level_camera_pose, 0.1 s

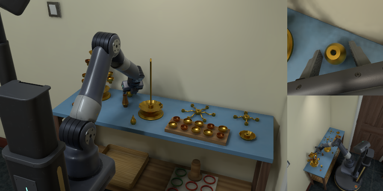R -88 752 1491, -20 78 60, 95 0 32, 58. Base. Camera 774, -1 46 89, 100 1 0
R478688623480578560595500532058 B500500500

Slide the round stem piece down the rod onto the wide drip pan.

R478688623480578560595500532018
